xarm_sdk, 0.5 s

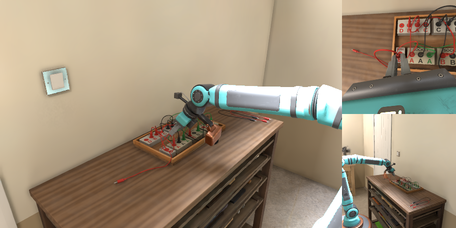R 608 188 130, 52 30 -80, 50 -87 0, 10. Base. Camera -187 695 632, 77 -48 -41, -54 -84 -1
arm.set_servo_cartesian([607.9, 188.2, 130.2, 179.9, -36.5, 30.0])
arm.set_gripper_position(81)
base.move(0.0, 0.0, 0.0)

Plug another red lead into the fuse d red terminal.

arm.set_servo_cartesian([625.1, 202.4, 74.7, 179.8, -37.1, 30.1])
arm.set_gripper_position(0)
